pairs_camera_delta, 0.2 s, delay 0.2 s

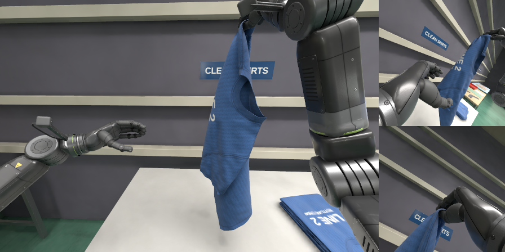R 156 -291 399, -11 -4 99, -3 -100 -4, 0, tips 14 41 124, 22 50 125, 4 49 126, -12 47 122, -28 49 109. L -169 36 436, 97 25 -3, -20 67 -72, 73, tips 15 -3 124, 21 -91 125, 4 -91 125, -12 -91 121, -28 -91 108. Base. Head 3 17. Camera 723, 0 -96 -30

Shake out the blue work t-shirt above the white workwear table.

R: position x=+0 y=+0 z=+0 rotation rx=+0.0 ry=+0.0 rz=+0.1 thumb thumb_x=+7 thumb_y=+42 thumb_z=-26 index index_x=-4 index_y=-25 index_z=-14 middle middle_x=+1 middle_y=-13 middle_z=-8 ring ring_x=+0 ring_y=+0 ring_z=+0 little little_x=+0 little_y=+0 little_z=+0 | L: position x=+0 y=+0 z=+0 grip=-1 thumb thumb_x=+0 thumb_y=+0 thumb_z=+0 index index_x=+0 index_y=-1 index_z=+0 middle middle_x=+0 middle_y=+0 middle_z=+0 little little_x=+0 little_y=-2 little_z=+0 | base forward=+0 left=+0 turn_left=+0.0
